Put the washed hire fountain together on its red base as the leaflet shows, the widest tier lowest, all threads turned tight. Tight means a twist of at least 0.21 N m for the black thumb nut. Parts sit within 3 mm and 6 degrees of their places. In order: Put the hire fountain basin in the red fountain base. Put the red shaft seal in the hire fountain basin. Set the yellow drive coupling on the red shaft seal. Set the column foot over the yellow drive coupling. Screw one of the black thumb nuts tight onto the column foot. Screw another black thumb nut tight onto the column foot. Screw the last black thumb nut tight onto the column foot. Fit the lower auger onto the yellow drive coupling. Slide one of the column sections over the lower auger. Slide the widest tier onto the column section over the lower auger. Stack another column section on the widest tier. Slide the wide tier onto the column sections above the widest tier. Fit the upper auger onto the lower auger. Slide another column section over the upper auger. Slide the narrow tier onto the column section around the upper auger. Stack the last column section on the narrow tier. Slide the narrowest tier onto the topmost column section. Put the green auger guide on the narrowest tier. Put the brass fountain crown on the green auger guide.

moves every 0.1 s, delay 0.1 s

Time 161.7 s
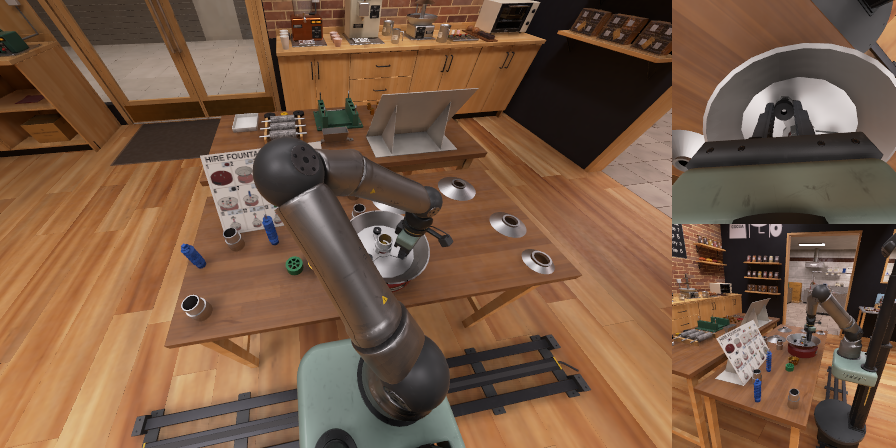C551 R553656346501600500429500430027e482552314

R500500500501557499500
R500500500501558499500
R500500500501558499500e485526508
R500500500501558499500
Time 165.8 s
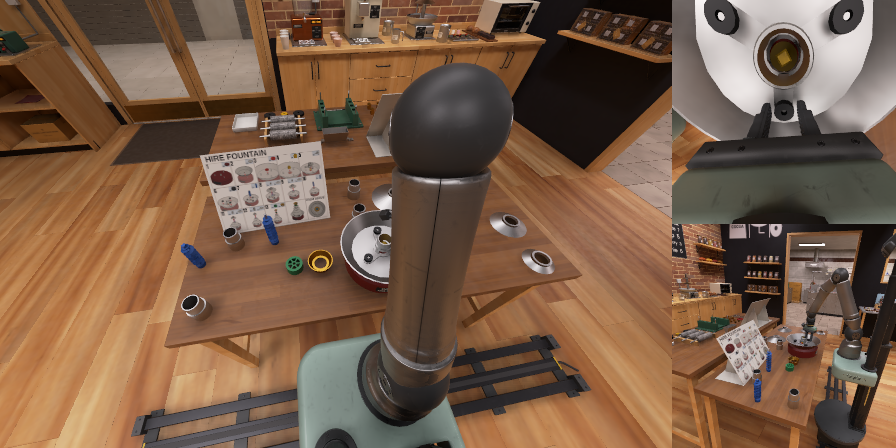C551 R553656346501600500516500599037e523527298

R500500500500443500500
R500500500499443500500
R500500500500447500500e507499498
R500500500500467500500
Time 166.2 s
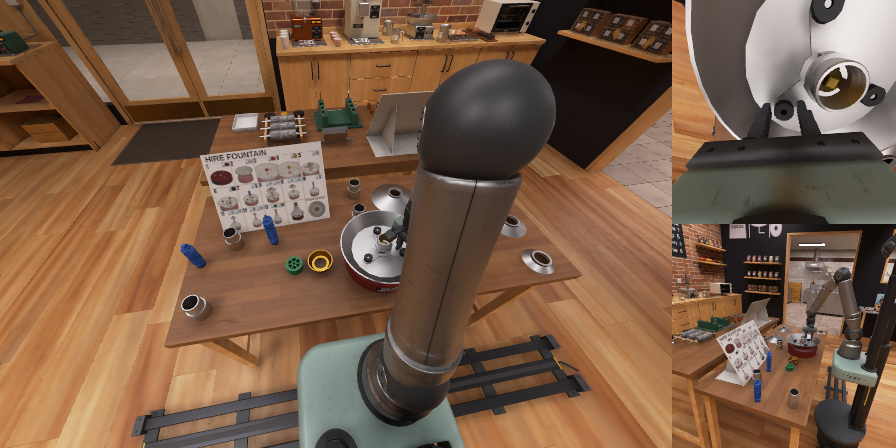C551 R553656346501600500436501577037e529525297

R500500500500488500464
hold
hold
hold
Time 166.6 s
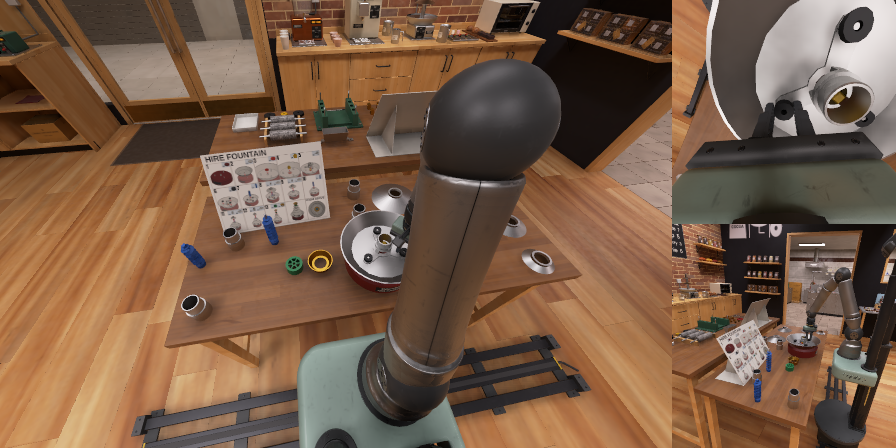C551 R553656346501600500422501562027e530525296

R500500500500504500500
R500500500500525500500
R500500500500546500500
R500500500501556500500
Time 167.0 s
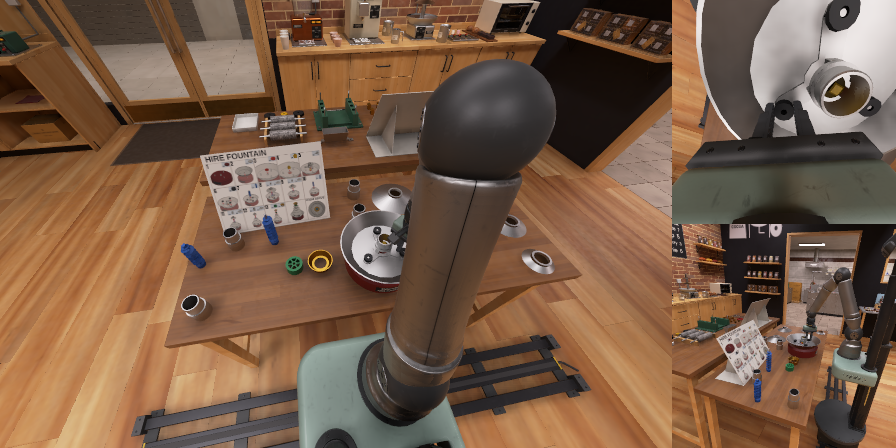C551 R553656346501600500440501580027e529525297

R500500500501557500500
R500500500501557500500e485503504
R500500500501558500500
R500500500501558500500
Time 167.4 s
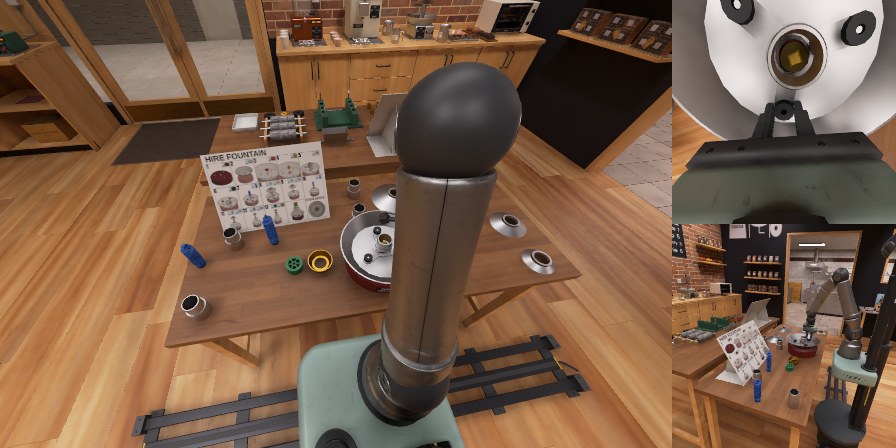C551 R553656346501600500522500598027e524526298

R500500500501558500500
R500500500501558499500e481505505
R500500500501557499500
R500500500501557499500
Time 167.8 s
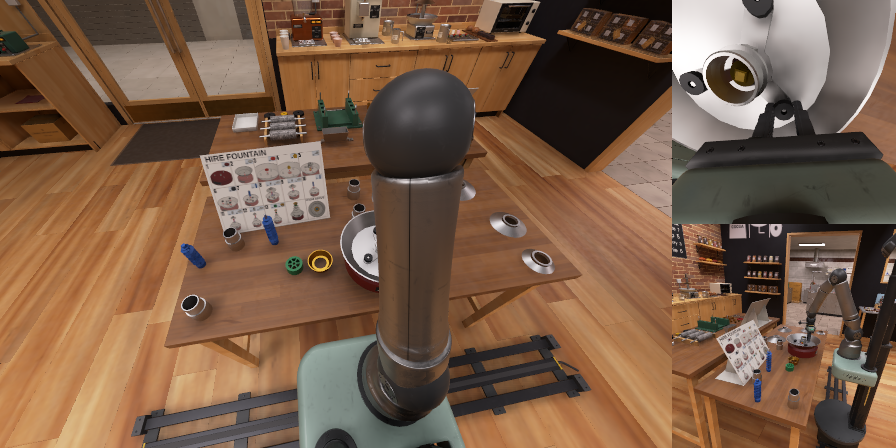C551 R553656346501600500589500545027e518528300

R500500500501557500500e476508507
R500500500501557500500
R500500500500558499500
R500500500500558500500e471514510
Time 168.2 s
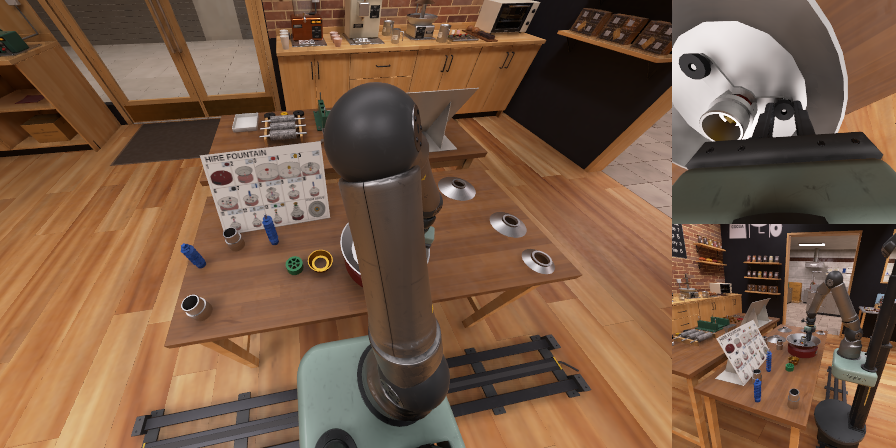C551 R553656346501600500592499461027e508532303

R500500500501557500500
R500500500501557499500
R500500500501557500500e470521511
R500500500501557500500
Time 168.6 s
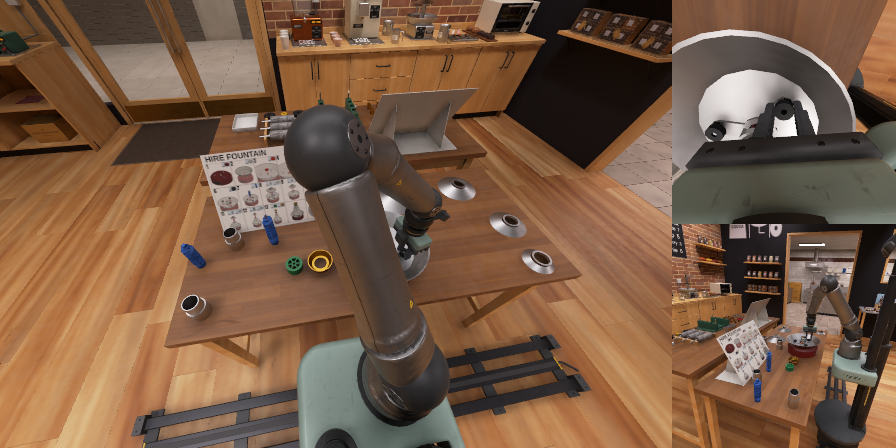C551 R553656346501600500529500404027e496538308

R500500500500558500500
R500500500500558500500
R500499500501557499500e475526510
R500499500501557499500
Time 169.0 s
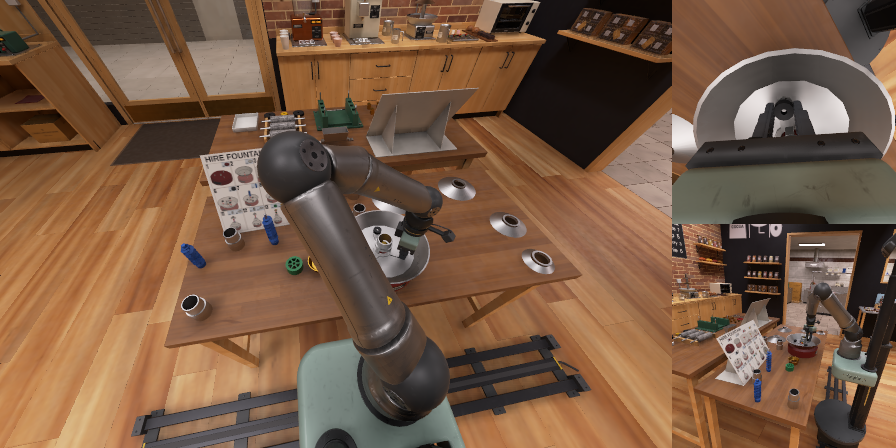C551 R553656346501600500445500416027e484549313

R500499500501558500500
R500499500501558500500e481527509
R500499500501557499500
R500499500500557499500
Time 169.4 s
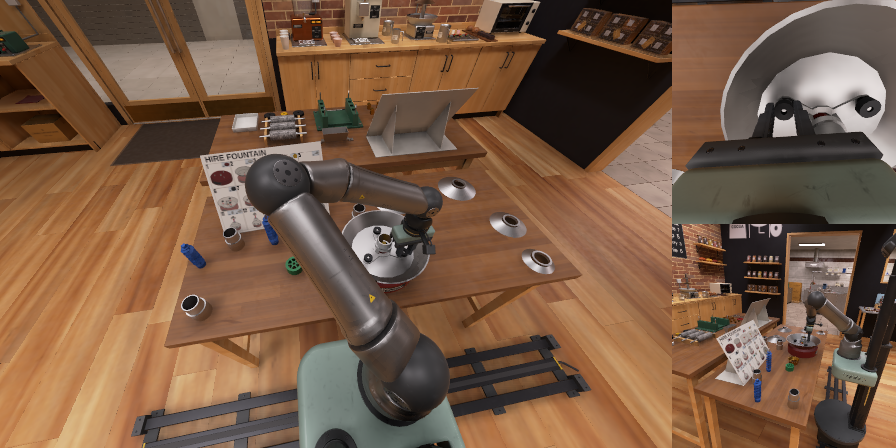C551 R553656346500600500401500488027e475560318

R500499500500558499500e487525507
R500499500501558499500
R500499500501553499500e489523506
R500499500500533500500
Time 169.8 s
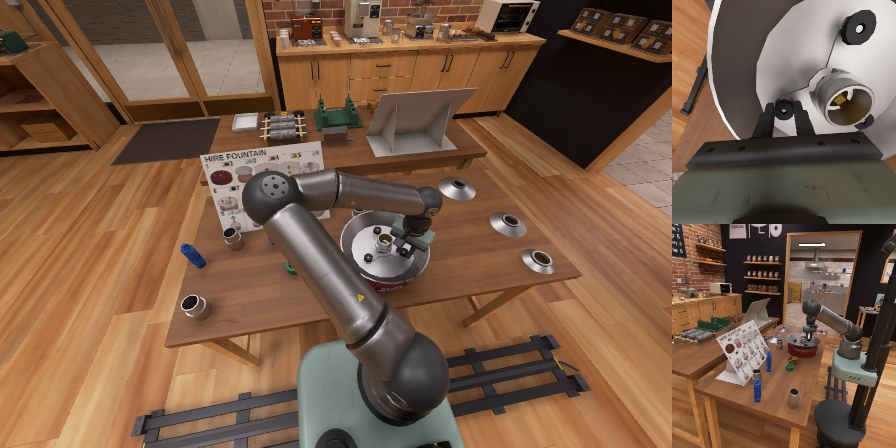C551 R553656346501600500426501568027e470571321

R500499500500512500500
hold
hold
R500499500500500500510
hold
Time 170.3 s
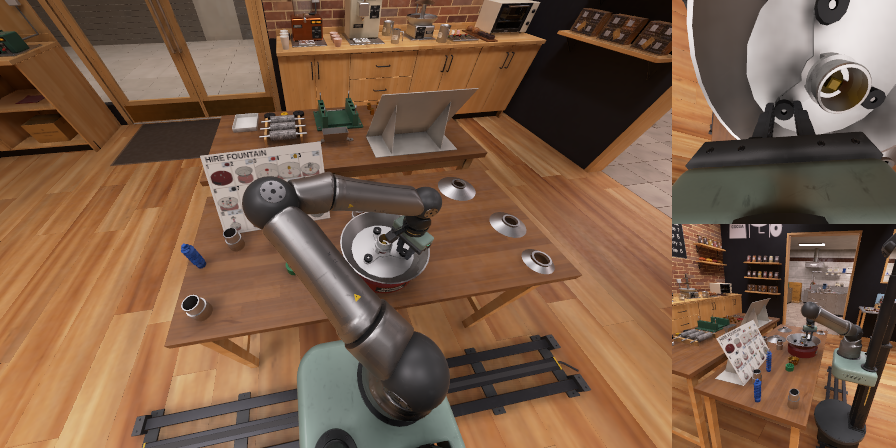C551 R553657346501600500441501581027e468575322

hold
hold
R500500500500496500500
R500500500500476500500
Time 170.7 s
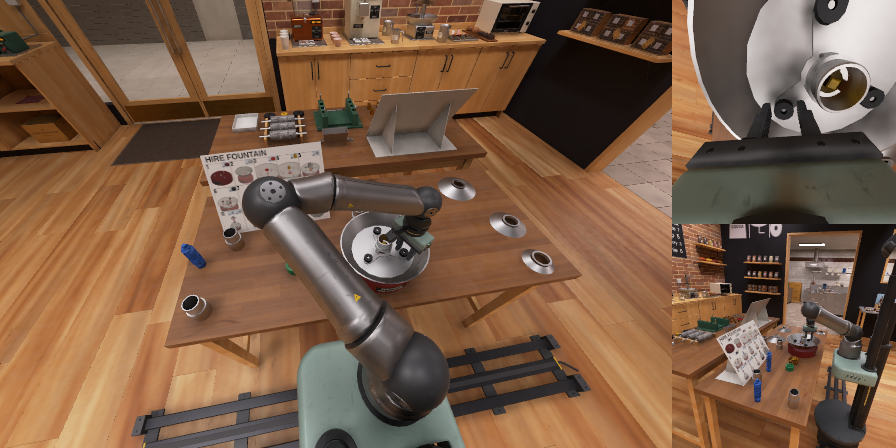C551 R553656346501600500441501581037e468575322

R500500500499454500500e507483494
R500500499499444500500
R499500500500442500500e510477492
R500500500500442500500
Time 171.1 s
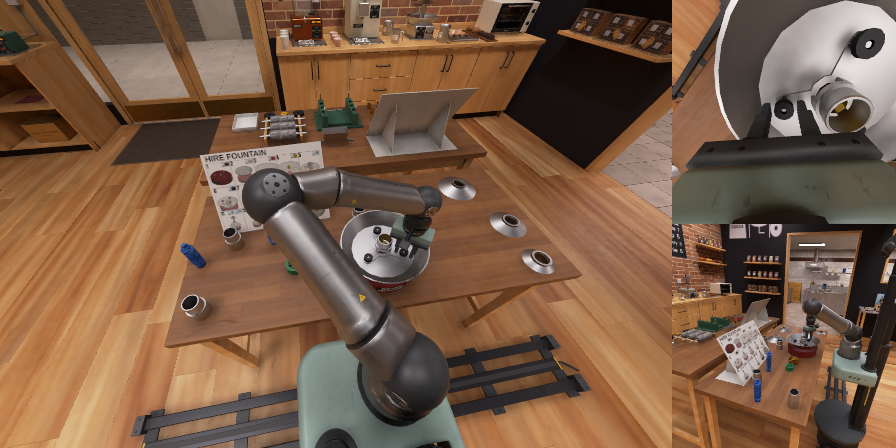C551 R553656346501600500407501536037e471568320

R500500500499443500500
R500500500499443500500e516475491
R500500500499443500500
R500500500500442500500e519475490
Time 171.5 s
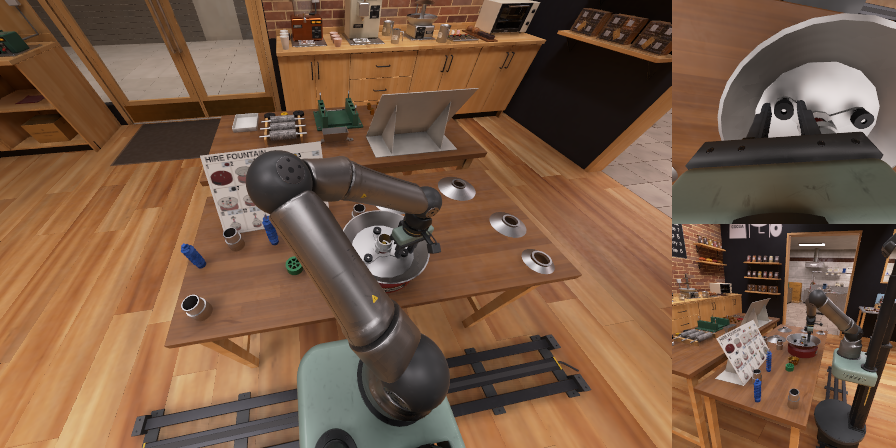C551 R553657346501600500413501451037e477557316

R500499500500442500500
R500499500499443500500
R500500500499443500500
R500500500499443500500e526478489
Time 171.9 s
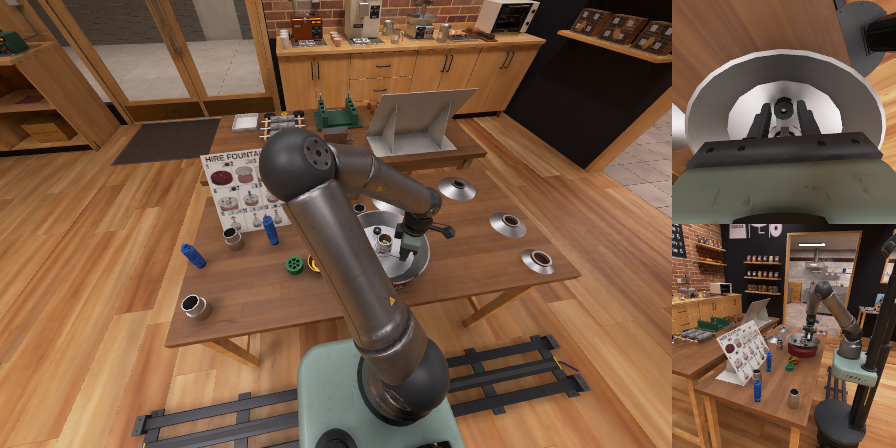C551 R553656346501600500481500402037e487546312

R500500500499443500500
R500500500500443500500e527482489
R500500500500443500500
R500500499499442500500
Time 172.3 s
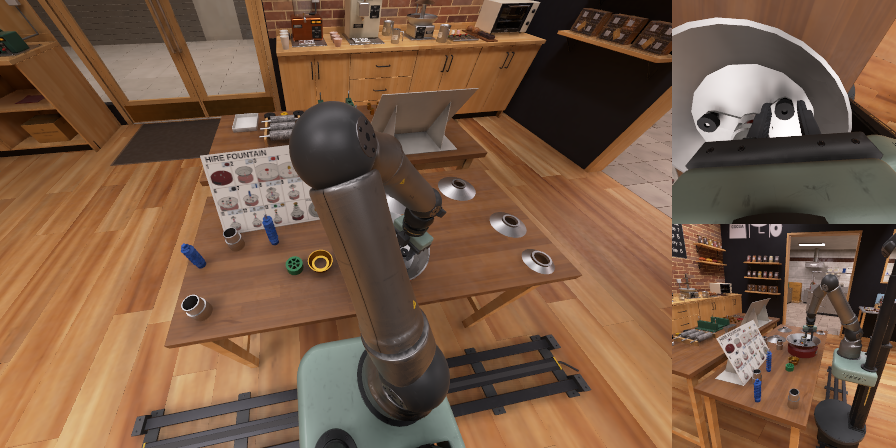C551 R553656346501600500563500422037e499536307

R500499500499442500500
R500499500499443500500e523489492
R500500500499443500500
R500500500500443500500
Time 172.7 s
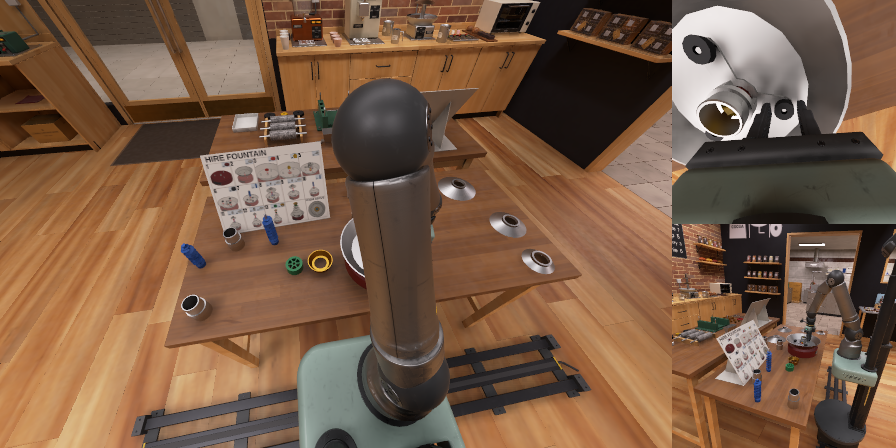C551 R553656346501600500600499499037e511530302

R500500500500443500500e519494493
R500500500499443500500
R500500500499443500500
R501500500500443500500
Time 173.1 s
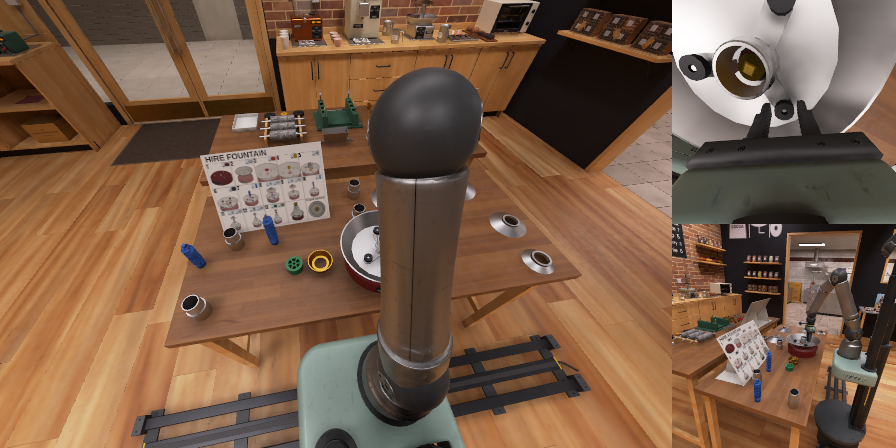C551 R553656346501600500565499576037e520527299

R500500500500442500500
R499500500499443500500e510498497
R500500500499443500500
R500500500499442500500
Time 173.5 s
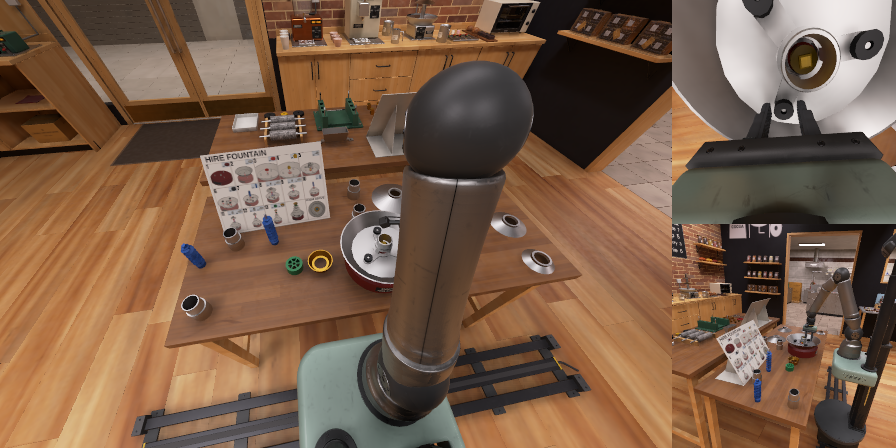C551 R553656346501600500484500599037e526526298

R501500500500446500500
R500500500500467500500
R500500500500489500463
hold
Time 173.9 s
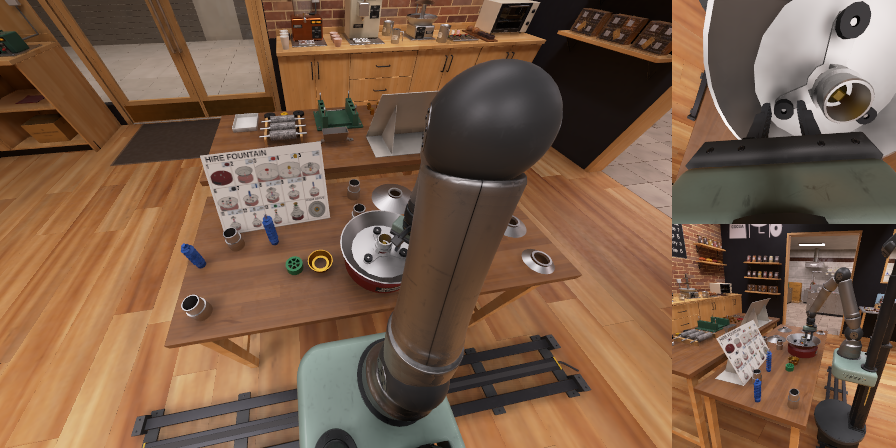C551 R553656346501600500423501564037e531525296

hold
hold
R500500500500504500500
R500500500500524500500
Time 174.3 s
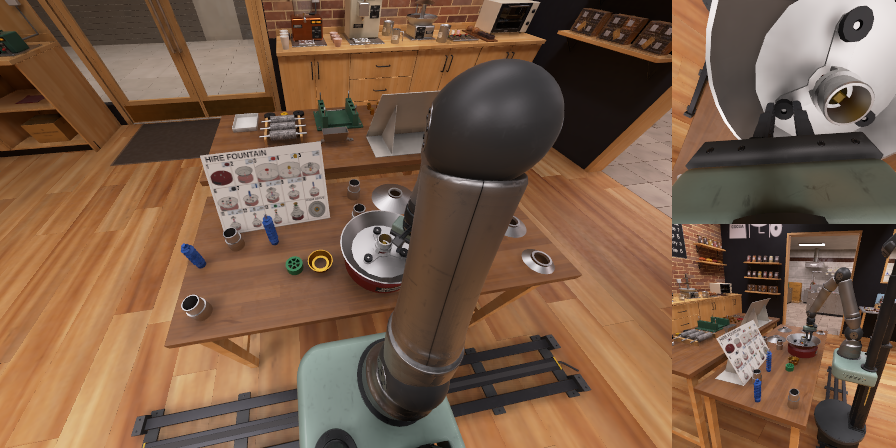C551 R553656346501600500422501563025e531525296

R500500500501546500500e489502503
R500500500501556500500
R499500500501557500500
R499500500501558500500
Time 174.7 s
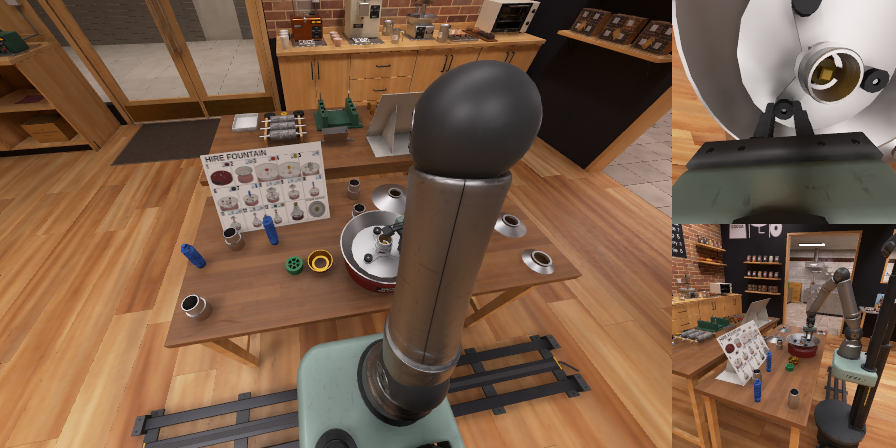C551 R553656346501600500469501595025e527526297

R500500500501557500500e485503503
R500500500501557500500
R500500500501558499500
R500500500501558499500e481504505
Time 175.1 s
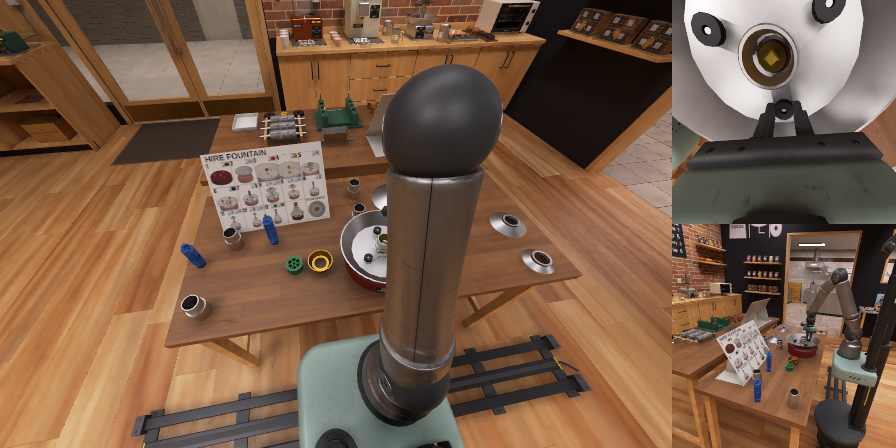C551 R553656346500600499552501585025e521527299

R500500500501557499500
R500500500501557499500
R500500500501557499500e476508506
R500500500501557499500
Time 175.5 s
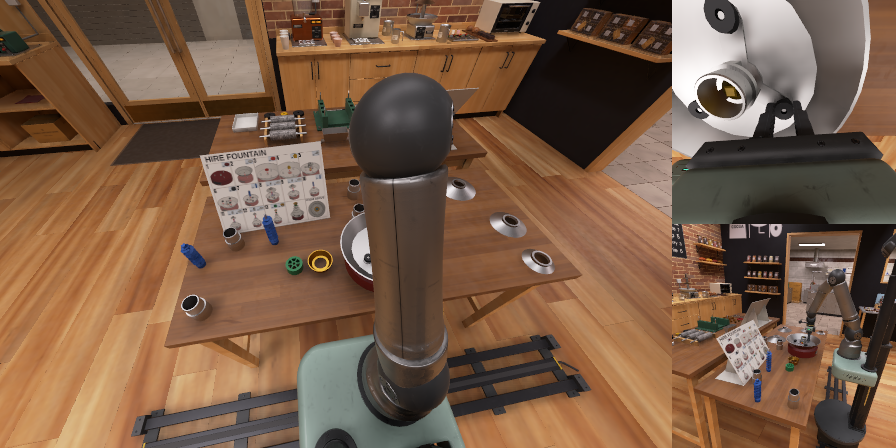C551 R553656346500600499599500514025e513530302

R500500500501558499500
R500500500501558499500e470515510
R500500500500557499500
R500500500500557499500
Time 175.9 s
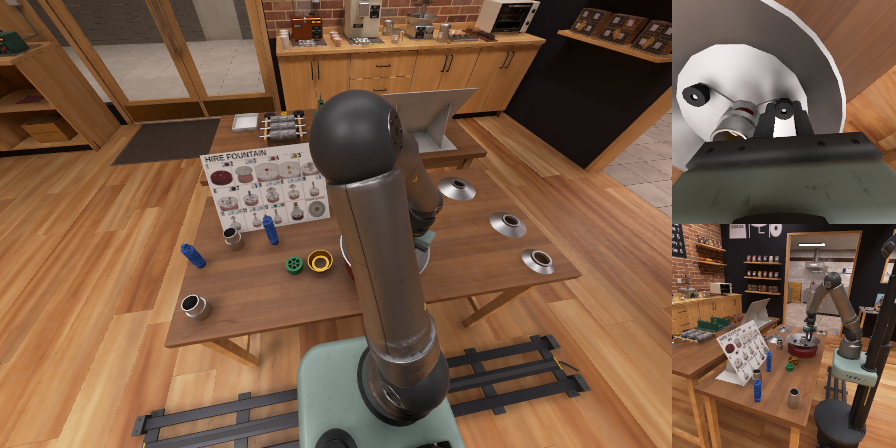C551 R553657346500600500574500433025e502535306

R500499500500557499500e469522510
R500499500500557499500
R500499500500558499500
R500499500500558499500e473526511
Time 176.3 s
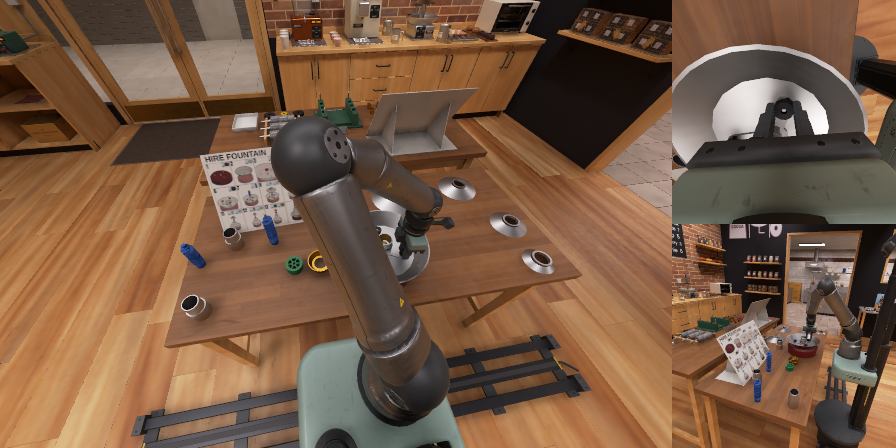C551 R553656346500600500497500400025e489544311

R500499500500557499500
R500499500501557499500
R500499500501558499500e478528510
R500499500501558499500
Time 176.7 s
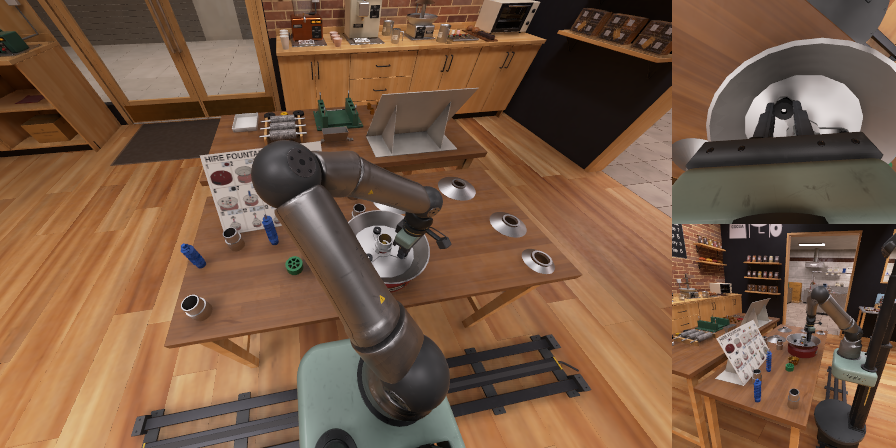C551 R553656346500600500422500438025e479554315

R500499500501557499500
R500499500500557499500e484526507
R500499500500558499500
R500499500500558499500e487526506
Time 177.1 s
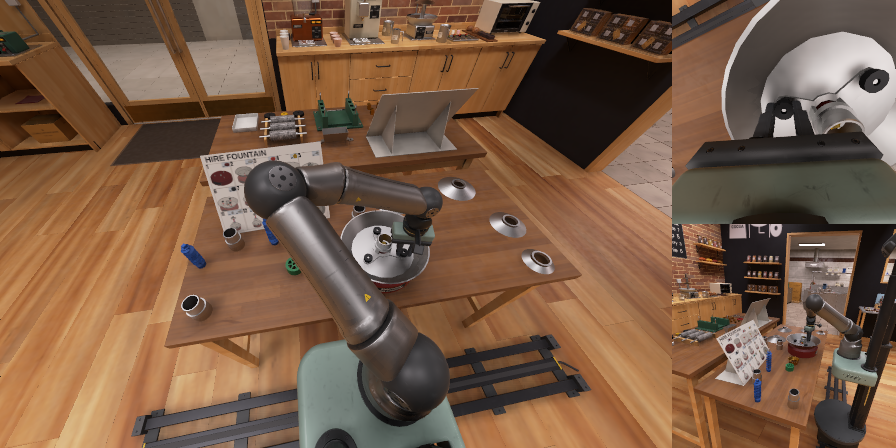C551 R553657346500600500402500520025e472566320

R500499500500553499500
R500499500500533499500
R500499500500512499500
hold
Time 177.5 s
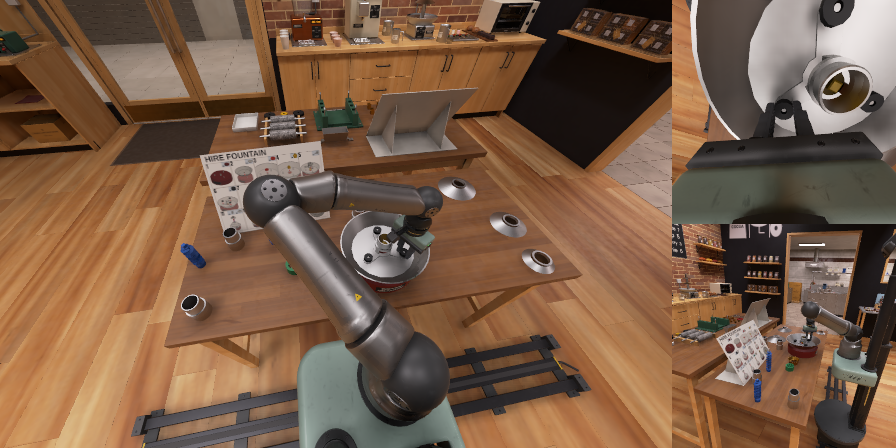C551 R553656346500600500439500580025e469574322

hold
R500499500500500499511
hold
hold
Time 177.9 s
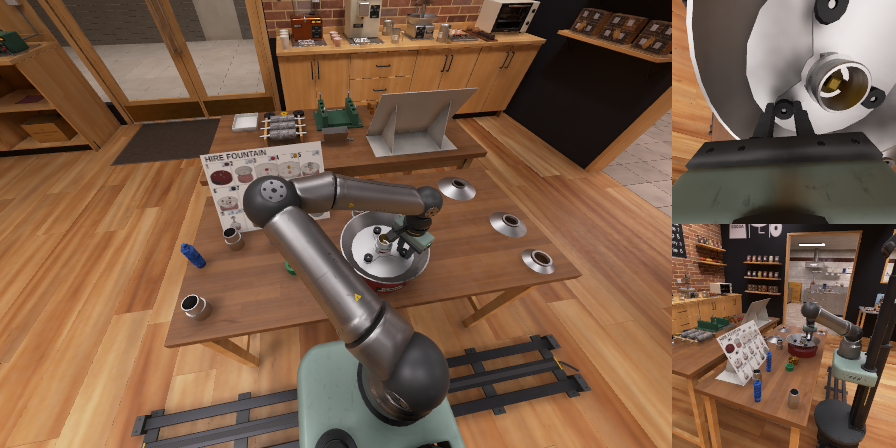C551 R553656346500600500442500581036e469575322

hold
R500500499500495500500
R500500499500475500500e503492498
R500500500500453500500
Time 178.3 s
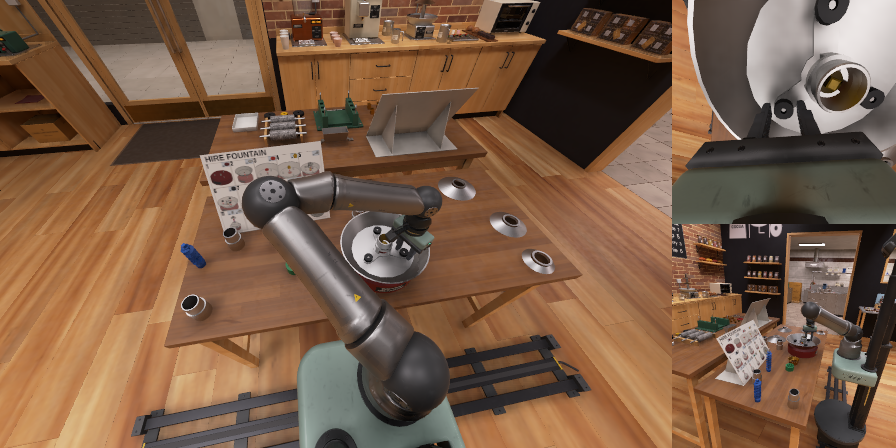C551 R553656346501600500439501579036e469574322

R500500500499443500500
R500500500499441500500e511476492
R500500500499440500500
R500500500500440500500e514475491
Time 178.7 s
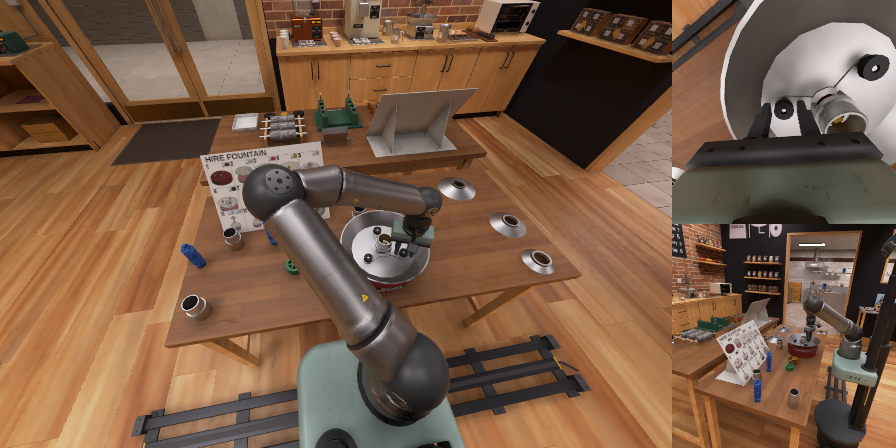C551 R553656346501600500401501513036e472565319

R500499500500441500500
R500500500499441500500
R500500500499441500500e520474490
R500500500500441500500
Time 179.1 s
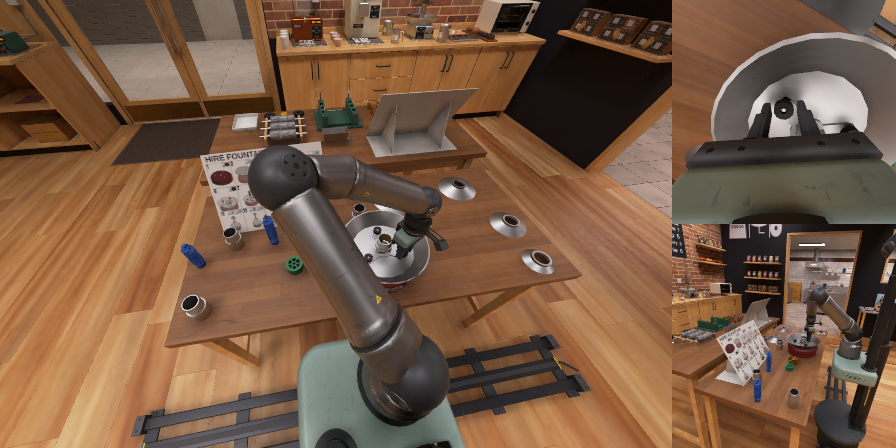C551 R553656346501600500429501430036e480554315

R500499500500441500500
R500499500499441500500e525477489
R500500500499441500500
R500500500499441500500
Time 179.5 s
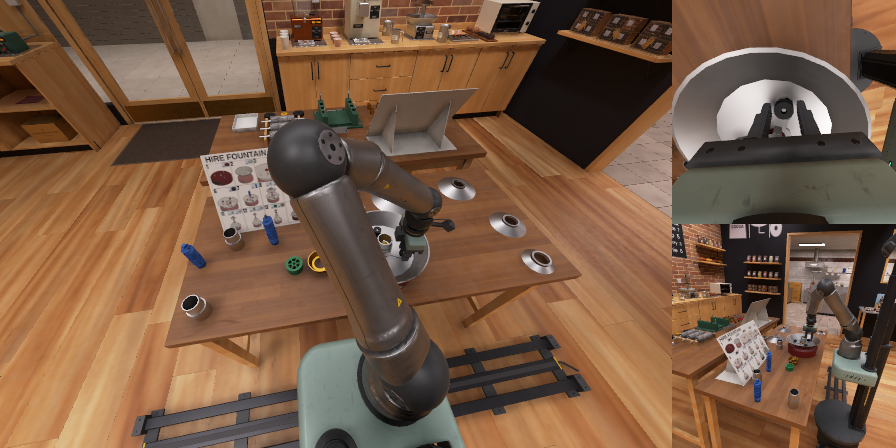C551 R553656346501600500510500400036e490543310

R500500500499441500500e528481488
R500500500499441500500
R500500500500441500500e526486490
R500499500500441500500
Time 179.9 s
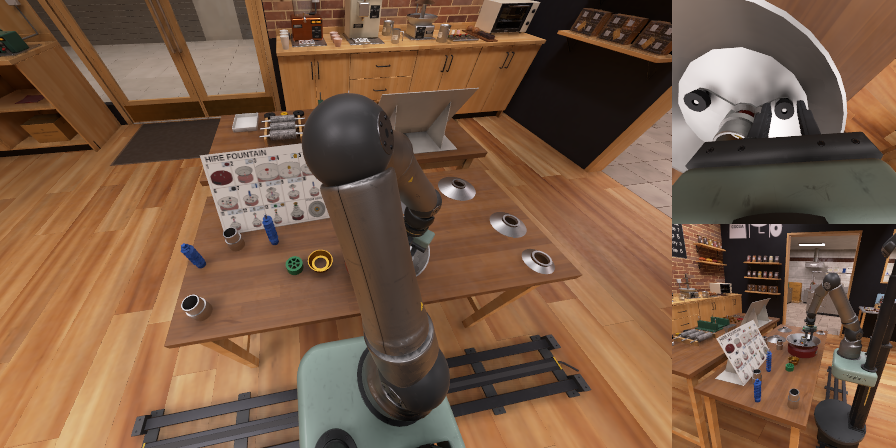C551 R553656346501600500584499446036e504534305

R499500500499441500500
R500500500499441500500
R500500500499441500500e520493493
R500500500499442500500
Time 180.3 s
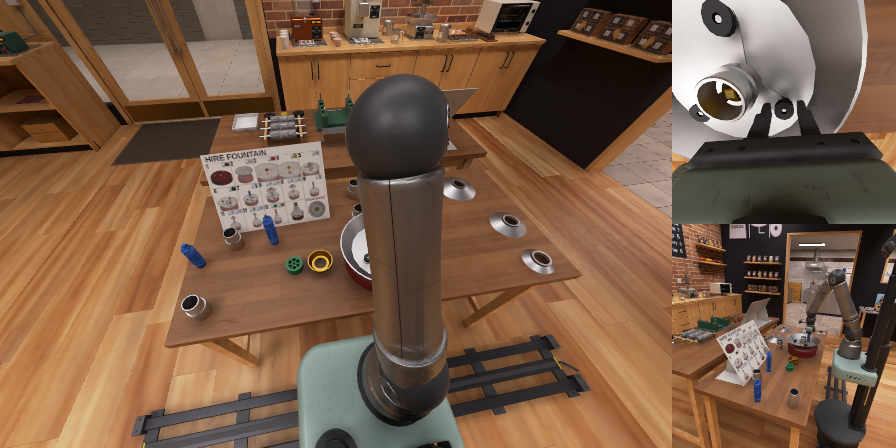C551 R553656346501600500595499532036e515529301

R500500500500442500500
R501500500500441500500
R500500500499441500500e513497496
R500500500499441500500
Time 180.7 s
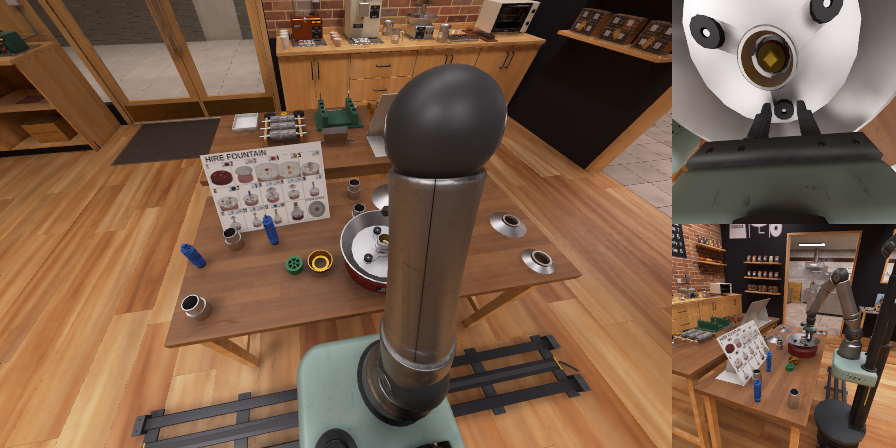C551 R553656346501600500534499594036e523527298

R500500500500441500500
R500500500500445500500
R500500500499466500500
R500499500500488500464
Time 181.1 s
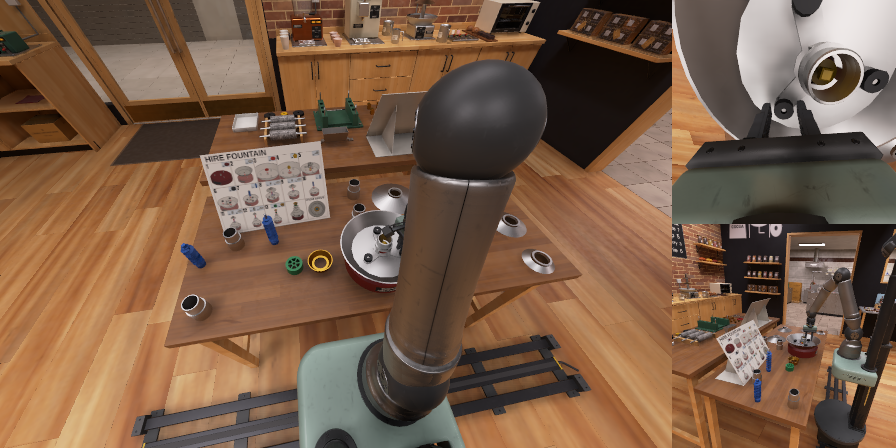C551 R553656346501600500450500586036e529526297

hold
hold
hold
R500500500500505500500
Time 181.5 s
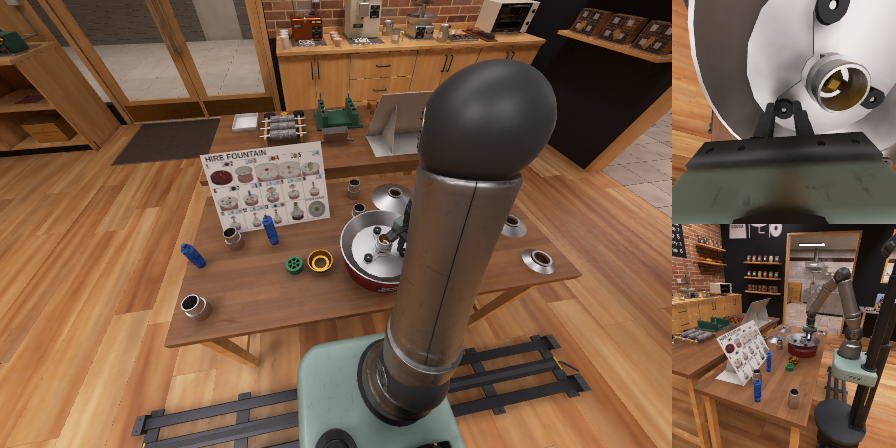C551 R553656346501600500441501580025e529525296

R500500500500524500500e492501504
R500500500500545500500
R499500500501554500500
R499500500501556500500
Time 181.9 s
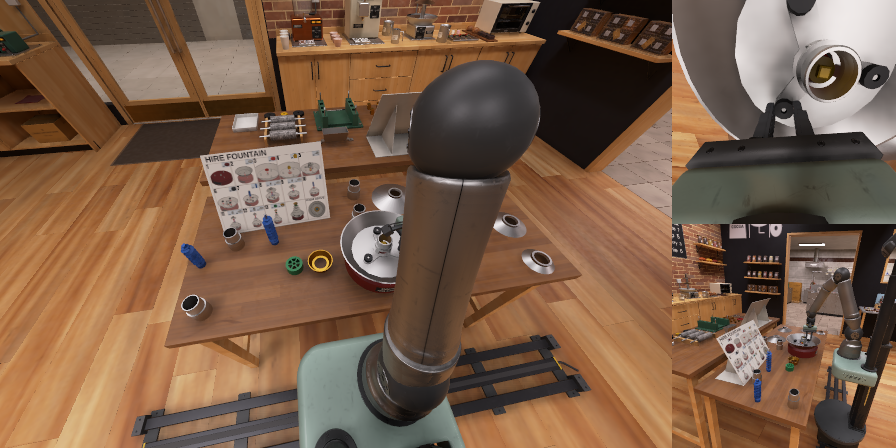C551 R553656346501600500472501596025e527526297

R499500500501556500500e485503504
R500500500501556500500
R500500500501556500500
R500500500502556500500e482505504
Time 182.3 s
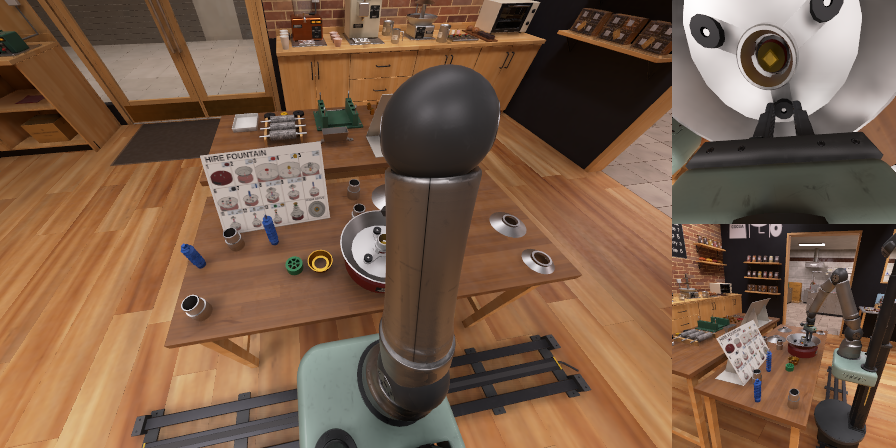C551 R553656346501600499554500584025e521527299

R500500500502556499500
R500500500501556499500
R500500500501556499500
R500500500501556499500e474511508
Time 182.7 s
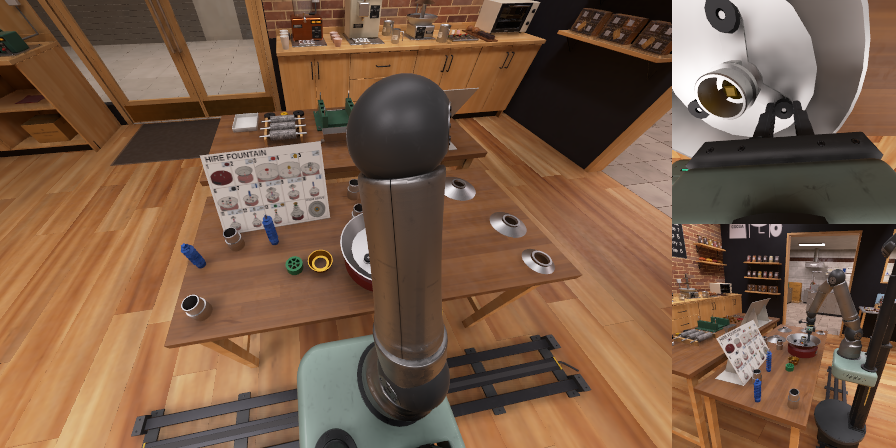C551 R553656346500600500599500515025e513530302

R500500500501556499500
R500500500501556499500
R500500500500556500500e471517511
R500500500500556500500
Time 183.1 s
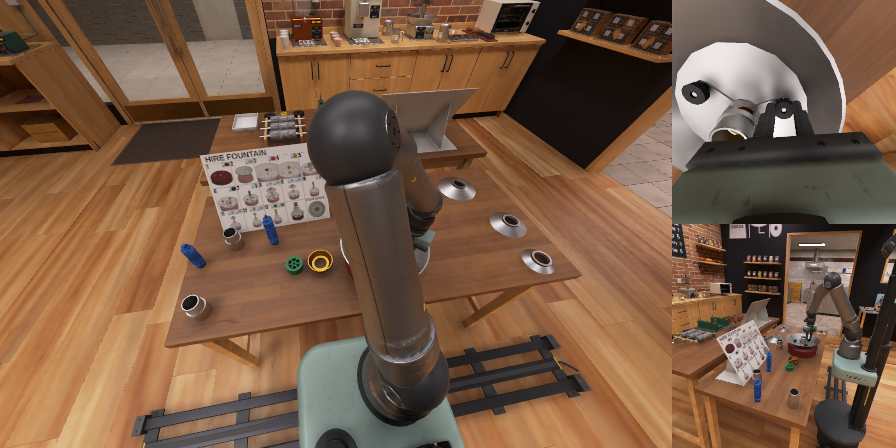C551 R553656346501600500576499435025e502535305

R500500500501556499500
R500500500501556499500e471522511
R500500500501556500500
R500500500501556500500e475525511
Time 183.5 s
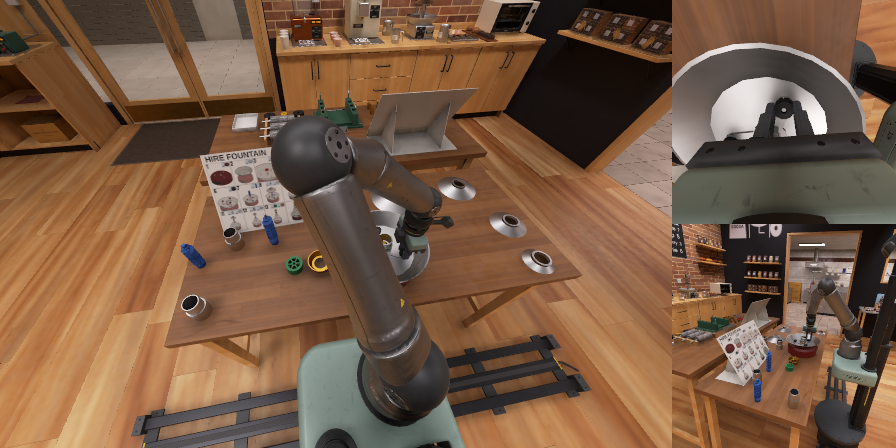C551 R553656346501600500502500400025e489544311

R500500500501556500500
R500500500501556499500
R500500500501556499500e480526509
R500500500501556499500
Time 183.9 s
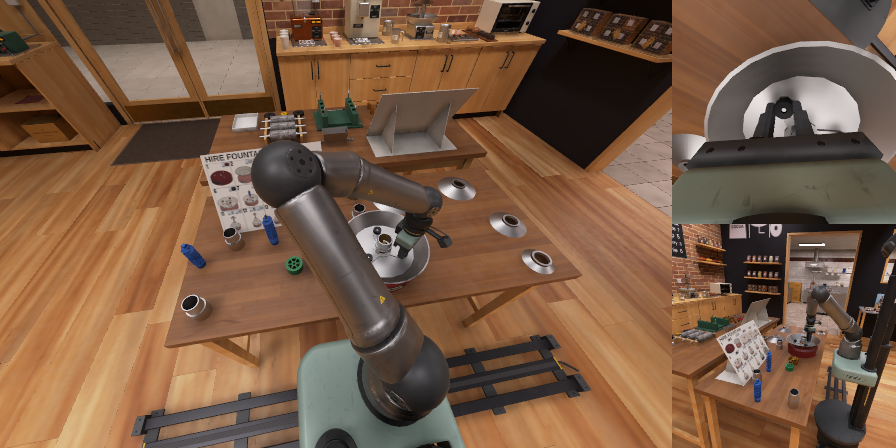C551 R553656346501600500426500433025e479554315

R500500500501556499500e483526508
R500499500501556499500
R500499500501556499500e486525507
R500499500501552499500
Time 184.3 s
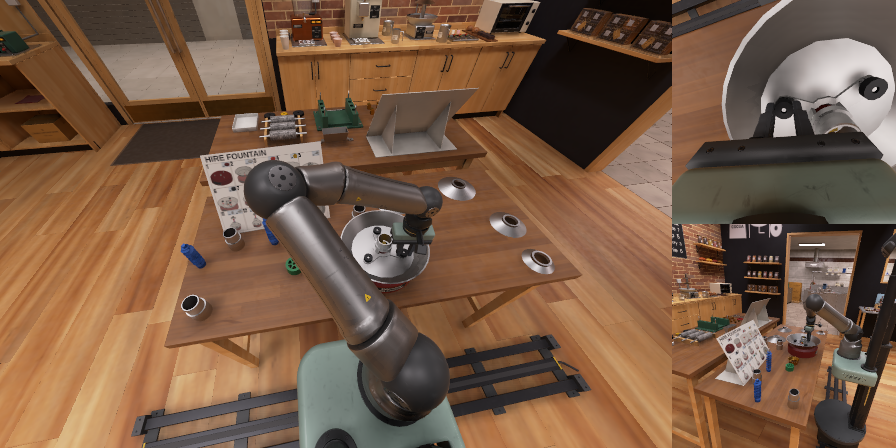C551 R553657346500600500401500511025e473565319

R500499500500533499500
R500499500500513500500
R500499500500504500500
hold
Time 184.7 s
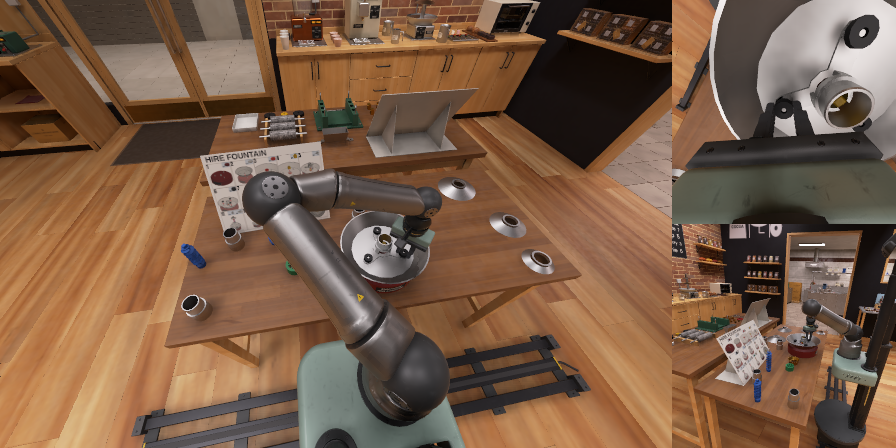C551 R553657346501600500417501556025e470571321

R499499500500502500511
hold
hold
hold
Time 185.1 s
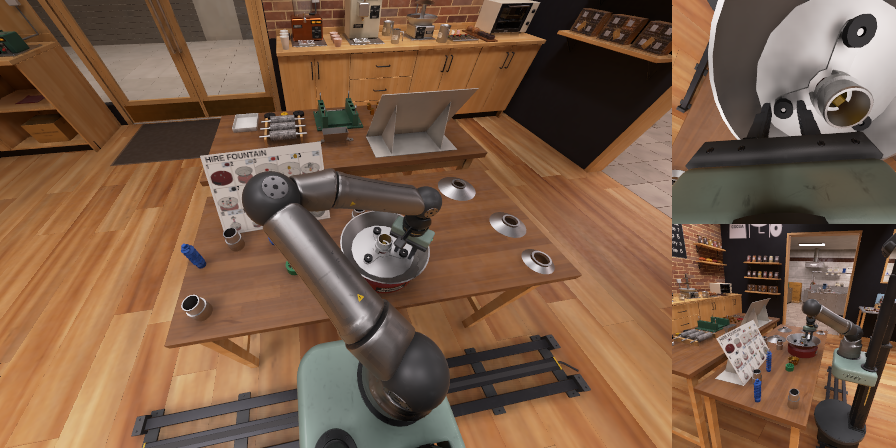C551 R553656346501600500418501557036e470571321

hold
hold
R501492500500499500500
R500483500500497500500
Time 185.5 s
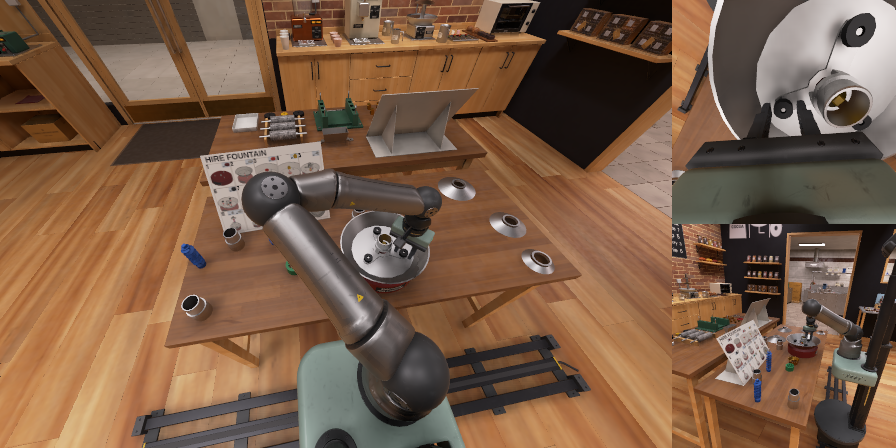C551 R553656346501600500418501558036e470571321

R499473499500490500500e498488488
R496469500500483500500
R486473500500480500500
R475482500499478500503
